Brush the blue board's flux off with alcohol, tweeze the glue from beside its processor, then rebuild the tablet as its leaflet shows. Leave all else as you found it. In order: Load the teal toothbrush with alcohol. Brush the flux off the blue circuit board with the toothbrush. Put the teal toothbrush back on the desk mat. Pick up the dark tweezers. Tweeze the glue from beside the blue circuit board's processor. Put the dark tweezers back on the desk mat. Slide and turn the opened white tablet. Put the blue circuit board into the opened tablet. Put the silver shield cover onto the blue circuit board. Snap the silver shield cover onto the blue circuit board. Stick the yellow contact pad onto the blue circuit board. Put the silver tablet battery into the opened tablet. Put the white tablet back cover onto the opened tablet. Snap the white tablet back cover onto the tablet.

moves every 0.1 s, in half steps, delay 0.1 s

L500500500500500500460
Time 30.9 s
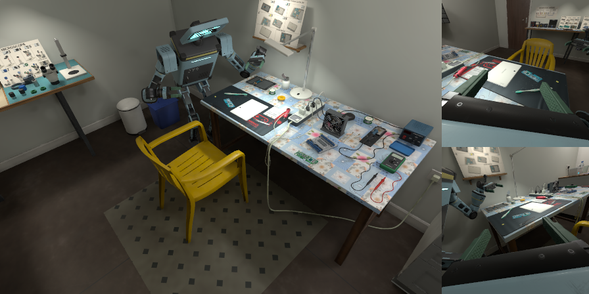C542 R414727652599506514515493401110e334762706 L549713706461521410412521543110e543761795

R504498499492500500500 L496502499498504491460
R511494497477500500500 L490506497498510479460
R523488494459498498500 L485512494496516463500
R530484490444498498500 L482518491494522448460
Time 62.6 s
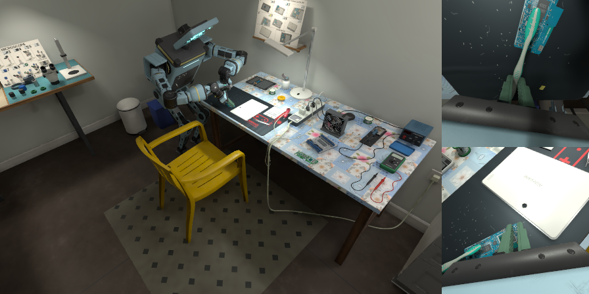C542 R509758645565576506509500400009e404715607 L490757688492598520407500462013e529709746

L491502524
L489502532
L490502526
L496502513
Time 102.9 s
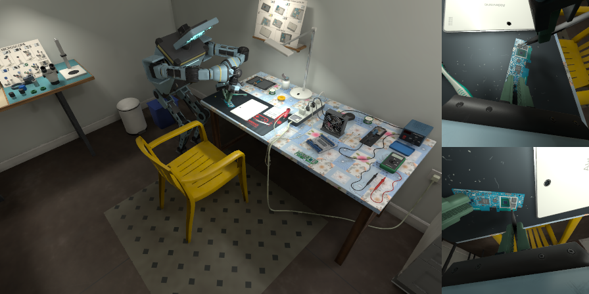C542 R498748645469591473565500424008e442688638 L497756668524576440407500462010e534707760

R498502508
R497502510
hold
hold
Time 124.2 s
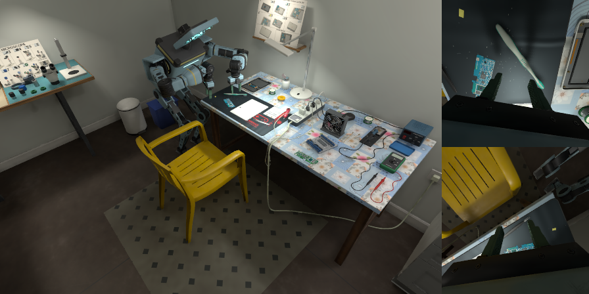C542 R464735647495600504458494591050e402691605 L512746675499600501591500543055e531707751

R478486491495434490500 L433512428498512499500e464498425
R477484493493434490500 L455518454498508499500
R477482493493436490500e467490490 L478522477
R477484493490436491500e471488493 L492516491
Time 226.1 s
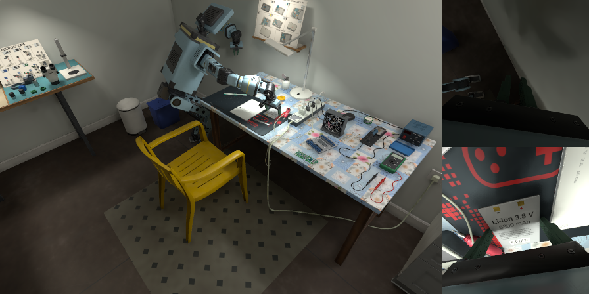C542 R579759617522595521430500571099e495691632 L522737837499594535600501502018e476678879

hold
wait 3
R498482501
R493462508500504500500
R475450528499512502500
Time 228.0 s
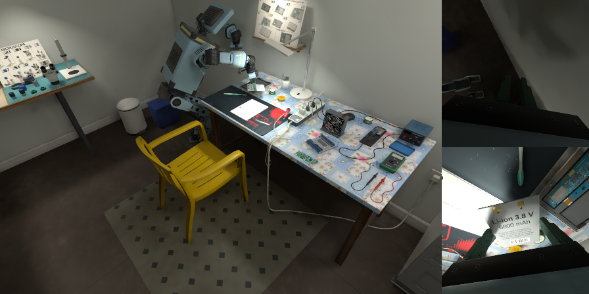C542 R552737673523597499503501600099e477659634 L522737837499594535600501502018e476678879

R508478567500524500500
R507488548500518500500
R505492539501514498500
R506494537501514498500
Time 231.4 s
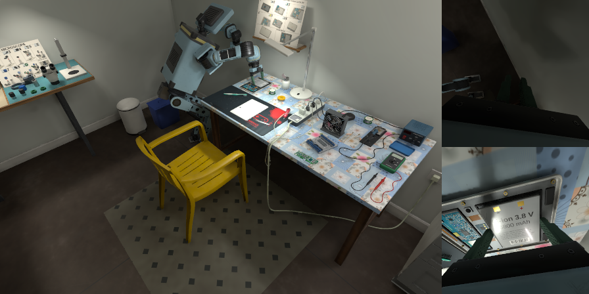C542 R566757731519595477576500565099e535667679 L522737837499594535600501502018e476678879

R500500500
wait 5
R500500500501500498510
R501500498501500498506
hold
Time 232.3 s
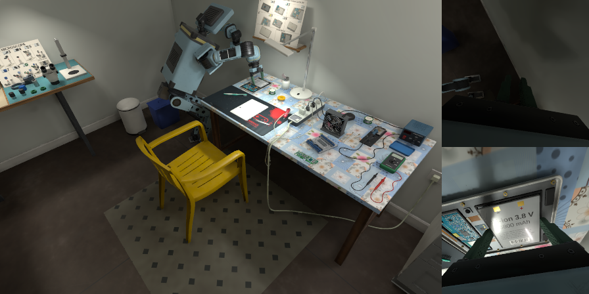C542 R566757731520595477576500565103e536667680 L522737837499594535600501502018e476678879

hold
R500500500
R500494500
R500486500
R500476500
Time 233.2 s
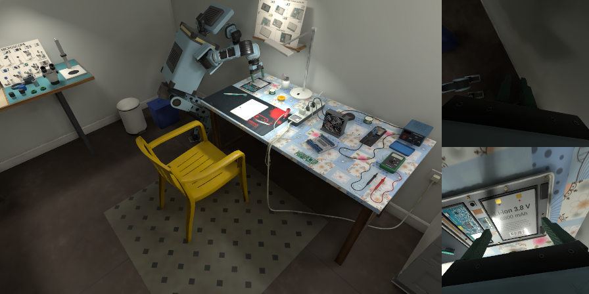C542 R566751730520595477576499565105e534664678 L522737837499594535600501502018e476678879

hold
R501484498 L500502485500496500540
R500464494500500500465 L501504467500492500540
R500444477 L502506442500486500540
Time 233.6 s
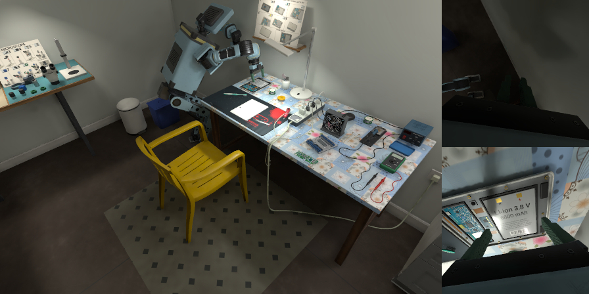C542 R566750730520595477576500565105e533664677 L522737836498594535600501503021e476678878

R498432456 L503508424500482500534
R497438439 L504508409500480500500e543478425
R497450432498500499500e458508429 L505508404501476498500e543474417
R498466443 L506508402501476498500e541498418
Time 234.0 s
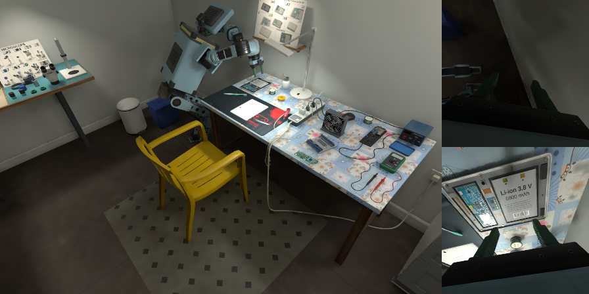C542 R565737722520595477576499565070e526660667 L523738821494594534599501516069e485677866

R499480462 L503512403500478500500e536510419
R499490481 L506510410498478499500
L505510420499480498500
L503506440501486498500
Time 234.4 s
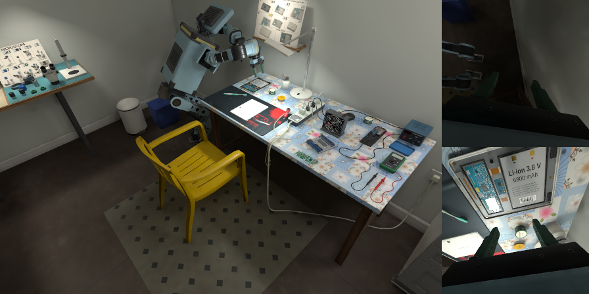C542 R565732713520595477576500565070e521663658 L524741800488594532594500533069e492678849

L501504461500492500500
L501502482
L500500494498498499500
L500500500
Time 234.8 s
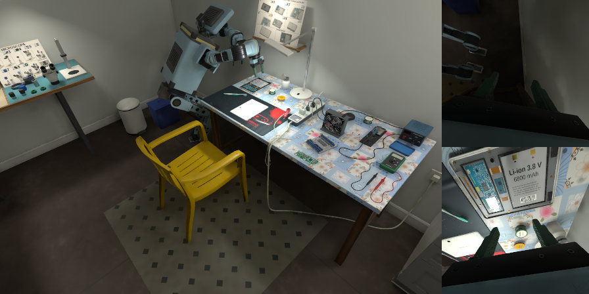C542 R565732713520595477576500565070e521663658 L524742790486594532592500540069e495679840

hold
hold
B500500496
B500500489
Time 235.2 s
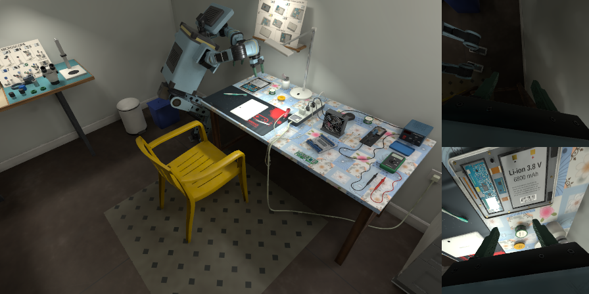C542 R565732712520595477576500565070e521663658 L524742790486594531591500540069e495680840

B501500480
B501500472
B501499465
B501499458
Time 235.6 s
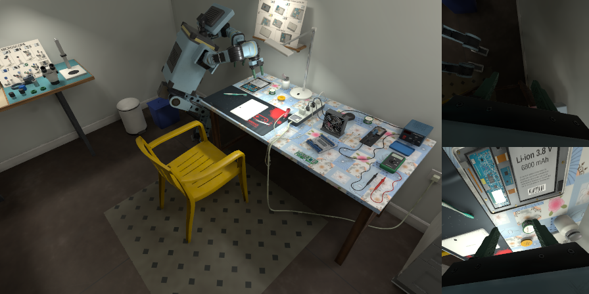C542 R561732703518595475581500559070e515663653 L526742783488594532594500534069e499680836

B501499451
B501500444
B501500438
B502499433
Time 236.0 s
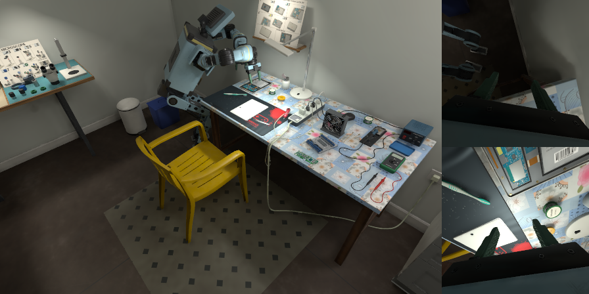C542 R552732681514595473589500546070e500663639 L529742766493594533598500519069e510680824

B502499429
B502499426
B502499422
B502499420
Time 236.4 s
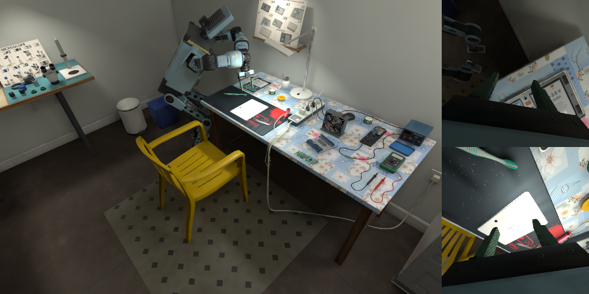C542 R532732654508595470597500526070e473663625 L529742741501594534600500497069e523680802

B502499418
B502499417
B502499417
B502499418
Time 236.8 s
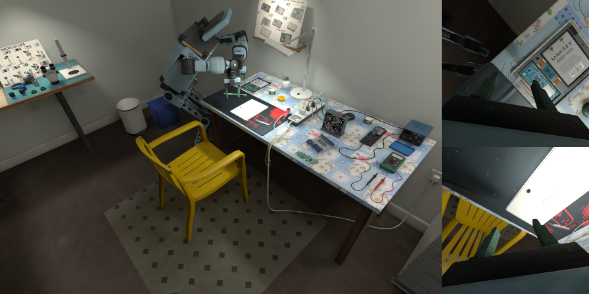C542 R504732629501595469600500501070e440663615 L522742714509594533596500472069e531680775

B502499420
B502499423
B502499426
B502499430
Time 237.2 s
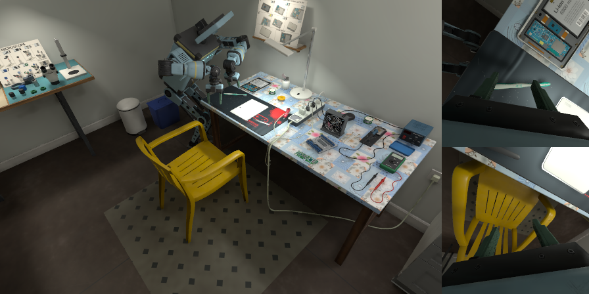C542 R471732612493595470597500477070e405663614 L510742691517594530587500450069e533680747

B501499434
B501499440
B501500446
B501500452
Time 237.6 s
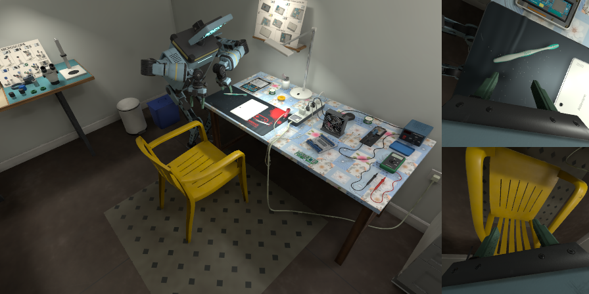C542 R442732604488595472591500459070e377663620 L495741674522594526576500434069e529680724

B501500459
B501499467
B501499474
B501500482
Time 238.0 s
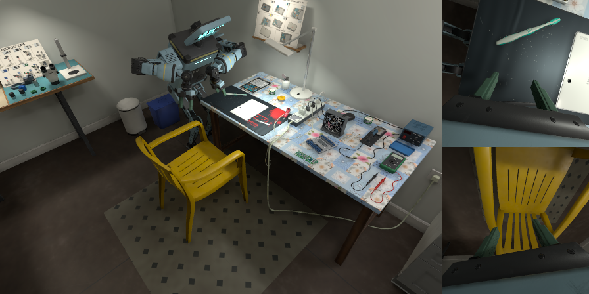C542 R426732603485595473586500449070e360663626 L487741666525594523568500427069e524680710

B500500490
hold
hold
hold
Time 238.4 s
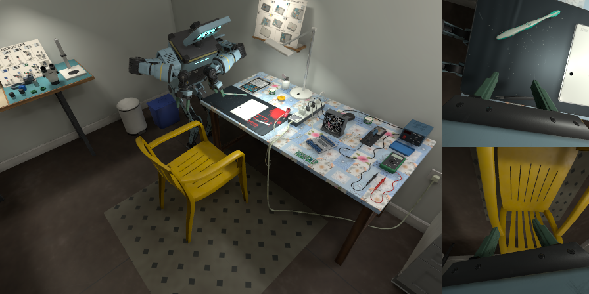C542 R421732602484595474584500446070e356663628 L483741664526594522565500424069e523680706

hold
hold
R498500499
R494498498
R491496495500498500500
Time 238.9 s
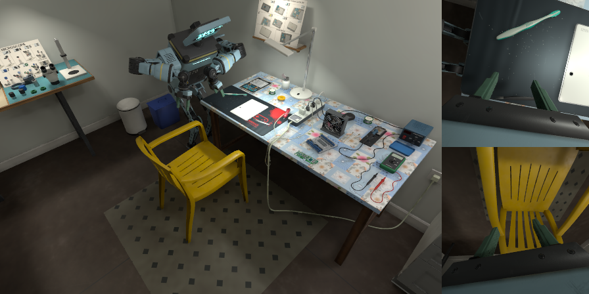C542 R421732602483595474584500446070e356663628 L483742664526594522565500424069e523680707

R487494494501496502500e490496505
R481494492501496502500e487494509
R478492491501496502500e485496510
R475492493501494502500e480498511
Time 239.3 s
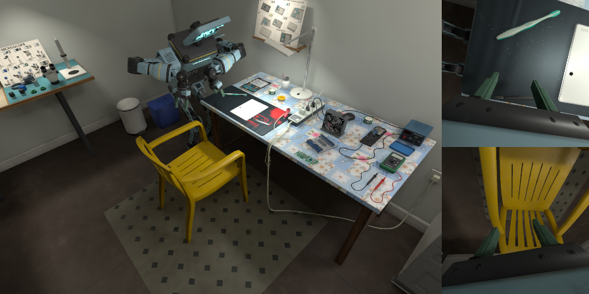C542 R418731601483595474585501448070e353663630 L483742664526594522565500424069e523679707

R471492492501494502500e478500512
R467492490501494504500e475500514
R467492492503492505500e473500515
R464492494505490504500e470504516
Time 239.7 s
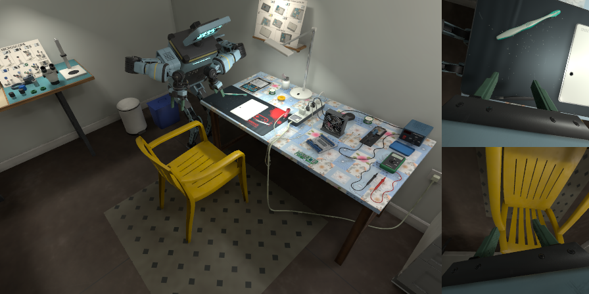C542 R412729599482595474588503452070e348663632 L483742664525594522565500424069e523680707

R462494493506490502500e468506518
R462494493506488502500e468508518
R462496495506486502500e468512518
R463500499508484502500e468516518
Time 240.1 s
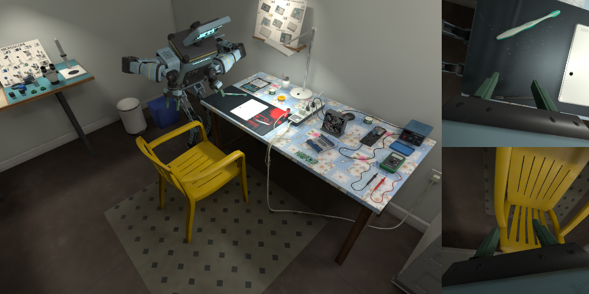C542 R404728598483596477591506460070e341664636 L483741664526594522565500424069e523679707

R464502502508484500500e470518518
R468504503510482501500e468520518
R472508504511478499500e470524516
R475510507511476497500e470528516
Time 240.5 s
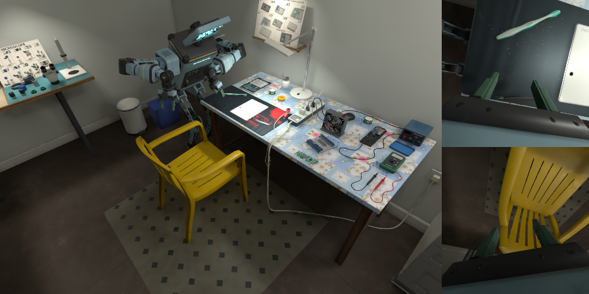C542 R396728598486597481596509473070e334668640 L483742664525594522565500424069e523680707

R481514509511474497500e473532513
R486516511512472495500e478534510
R492518512512470495500
R498518514512466493500
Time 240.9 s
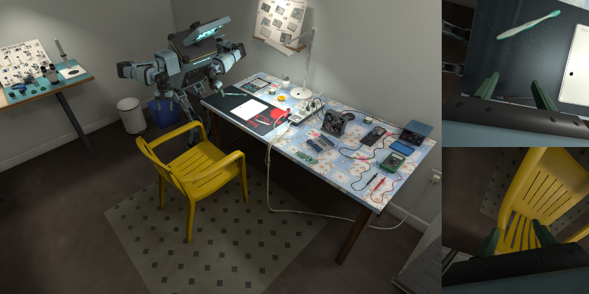C542 R392731600492599488600507493070e328675643 L483742664525594522565500424069e523680707

R506520514510464493500e489542501
R514518515510462493500e495546494
R520518516510458493500e498546493
R524518517509456490500e500542492
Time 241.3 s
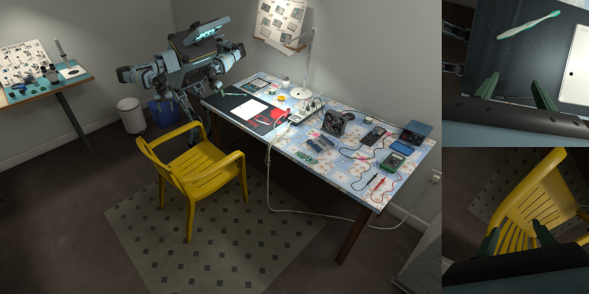C542 R393735603500600495598501521070e326684643 L483741664526594522565500424069e523679707

R530516517507454490500
R537512517505452491500
R541510518505450491500e518538480
R543506517503450490500e521532479
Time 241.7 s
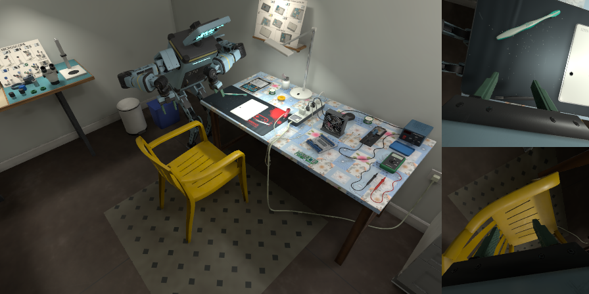C542 R400739607508600502584492553070e327693641 L483741664526594522565500424069e523679707

R543504517502450492500e526526476
R545500517500448492500e530522475
R547496518498448493500e530514475
R544496519497448495500e530506475
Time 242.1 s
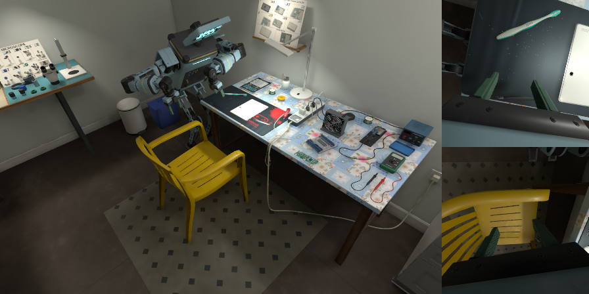C542 R410739611513599508557486581070e332699636 L483742664526594522565500424069e523679707

R542492519497448495500e534504475
R541490516497450495500e536502475
R539490516495452496500e531496478
R537488515492452498500e536492477
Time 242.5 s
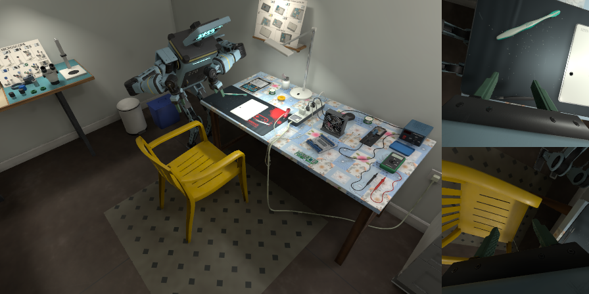C542 R419738615513599511521487597070e340700631 L483741664526594522565500424069e523679707

R533486514494454500500e533488479
R530486513494456500500e530486482
R526484510494460500500e530484484
R524484511493462502500e530482484
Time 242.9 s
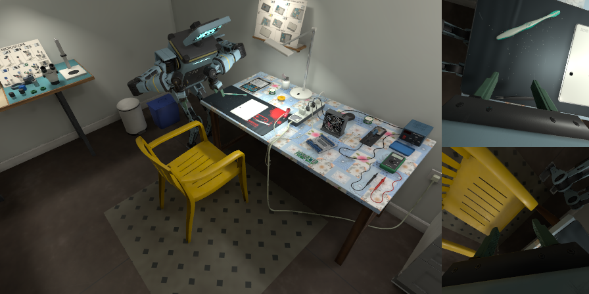C542 R427735618510599510485492599070e347698626 L483741664526594522565500424069e523679707

R522486511493464502500e525482486
R519486508493466502500e522478490
R515486506493470504500e524478490
R513488506493472504500e521478492
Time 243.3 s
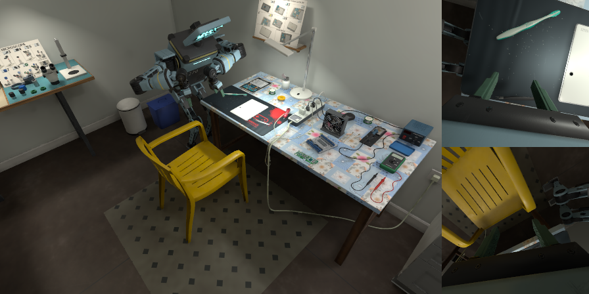C542 R432731620506600507459496591070e353694623 L483741664526594522565500424069e523679707

R511490505495476503500e514484494
R510488503495480503500e512484495
R506490502495482503500e516482496
R506492502495484503500e511484497
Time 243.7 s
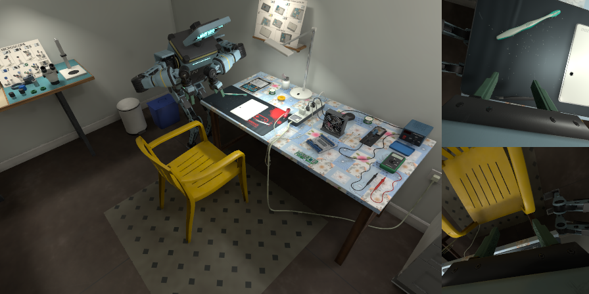C542 R434729621502600503443499582070e357690622 L483742664526594522565500424069e523680707

R504494501497488503500e511490497
R504494501498490501500
R502496501498494501500
hold
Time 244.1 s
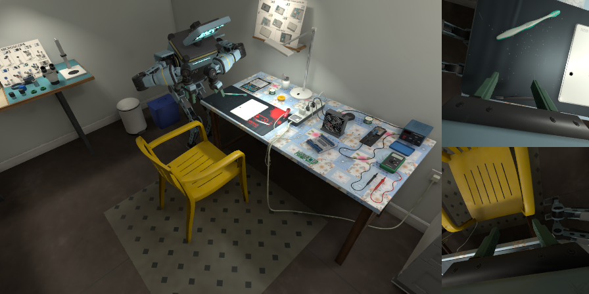C542 R435727621500600501435500576070e359687621 L483741664526594522565500424069e523679707

hold
R515506498 L504482499
R535510496 L515468500
R558518494 L547470497497500503500
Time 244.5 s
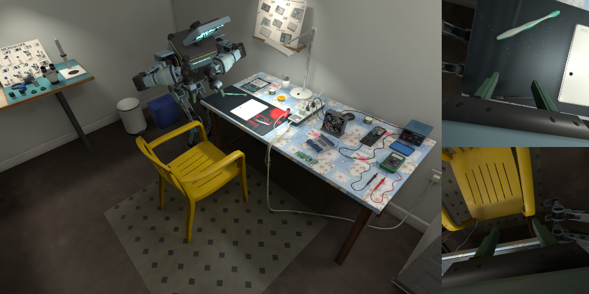C542 R436727621500600500434500575070e360687621 L484740664526594522565500424069e523679707

R578524491e574500482 L578482496496500505500
R597528489e592500483 L604500495496500505500
R608530488e600504487 L614516494496498505500
R610532486e602508494 L619524493494498505500
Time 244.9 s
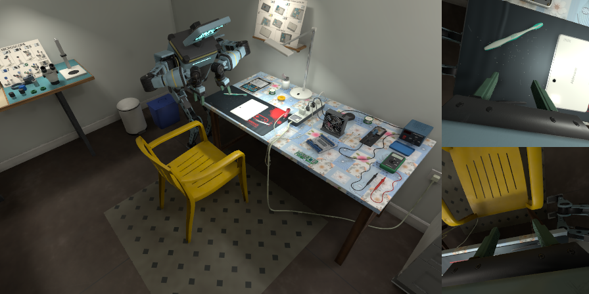C542 R452732619499600500434500575070e376688617 L499736663523595520565500424069e533677713

R610534486e604512501 L619526493494500505500
R610534486e608512509 L619524493494500505500
R612534489e608512517 L619526493494500505500
R612532487 L619524493494500507500
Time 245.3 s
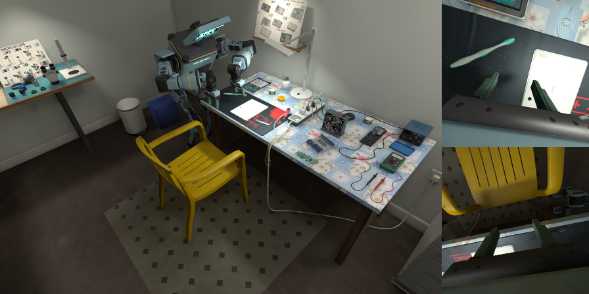C542 R476740617499600500434499575070e399690617 L525741661519597517566500425069e545681723

R608534486 L616524494494500507500
R597536489 L606528494494500505500
R578538489 L589530495e508518507
R548536493 L555532497498500501500e504516501
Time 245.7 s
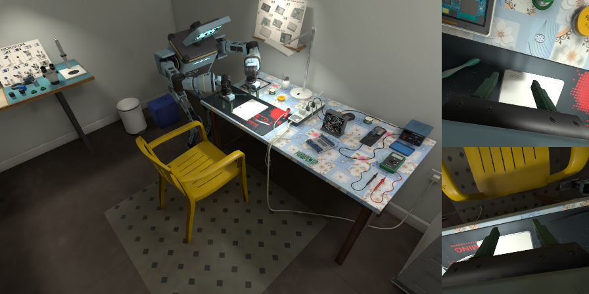C542 R499747614499600500434499575070e423693624 L550747660514598513566500425069e551687729

R522530496 L524528497e502516501
R505518497 L506518500e501508498
hold
L498500499
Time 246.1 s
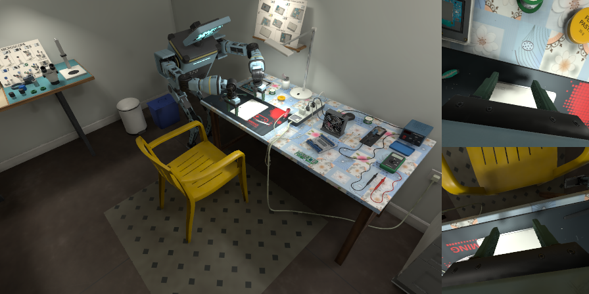C542 R506753614499600500434500575070e430697628 L558753659513598512566500425069e551690729

hold
hold
hold
R503508505 L498508501
R505518510502498499500 L496518501
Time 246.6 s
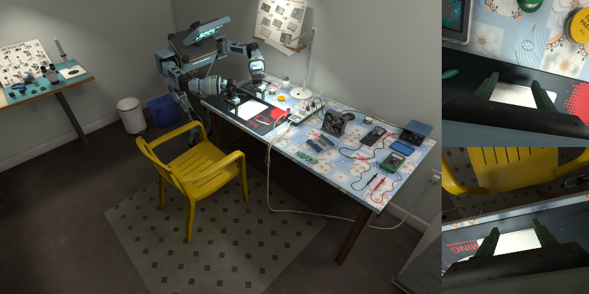C542 R506753613500600500434500575070e430696628 L557753659513598512566500425069e551689729

R506522514 L496522501
R505522512 L498518499
R504518507 L500510500
R501516502
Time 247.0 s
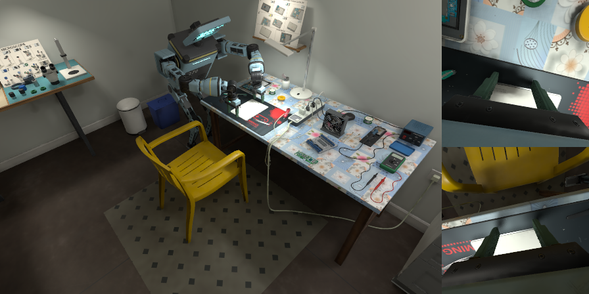C542 R507758616500600501433500575070e430699628 L557757659513598512566500425069e551691729

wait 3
R500502500 L500500500
hold
R500504500 L500502500
hold
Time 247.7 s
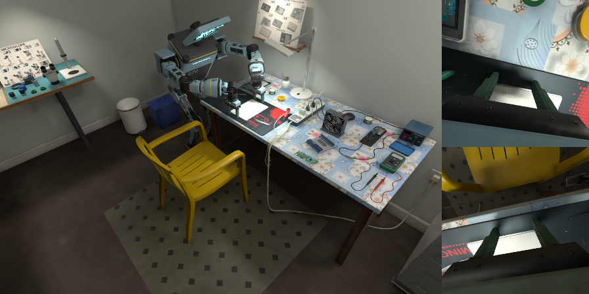C542 R507760616500600501433500575070e430700629 L557757659513598512566500425069e551692729

hold
hold
hold
L500502500
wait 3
L500500500
hold
hold
R504502501 L499500498
